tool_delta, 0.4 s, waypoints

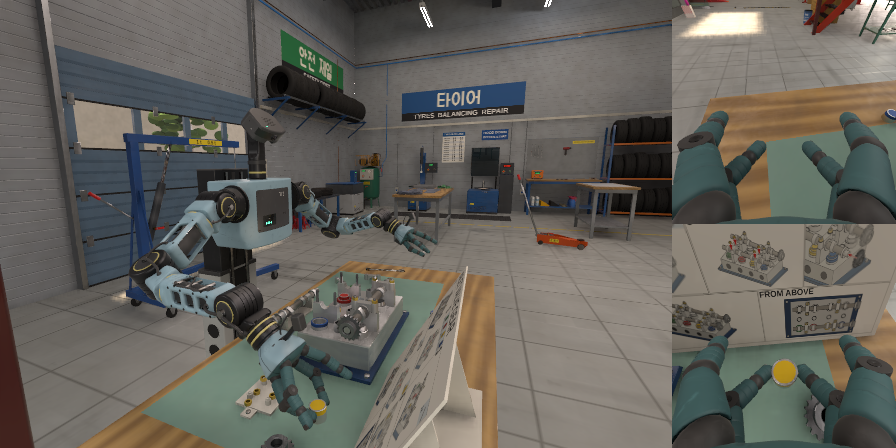R -29 385 508, 70 61 -38, -48 0 -88, 112, tips 19 -66 131, 19 66 131, -19 21 132, -19 -20 131. L 345 319 1273, 73 47 -49, -56 0 -83, 112, tips 19 66 131, 19 -66 131, -19 -28 131, -19 29 131. Base. Camera 463, 0 17 99, 100 1 0

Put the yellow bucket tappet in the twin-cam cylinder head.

R480535374457497535499m500482494r500516494 L500500499i500500500m500499500r500500500 B500500500
